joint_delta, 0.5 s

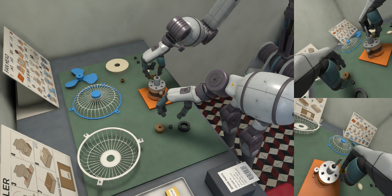R joints 20 24 -24 127 0 -98 49, 552 -171 108, 0 2 -100, 94 -34 -1, 5, tips 20 40 152, 24 76 154, 9 54 89. L joints 77 54 -98 121 18 -42 64, 582 84 103, 17 -12 -98, -82 53 -21, 44, tips 21 -26 153, 34 -90 154, 9 -90 154. Torso joints 549. Base. Camera 943 701 844, -28 -68 -68, -92 40 -2

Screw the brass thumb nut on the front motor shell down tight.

R502560501503616588393512t502492501i499508501m500500504 L500499500499500500500499t500500500m500500500 B500500500
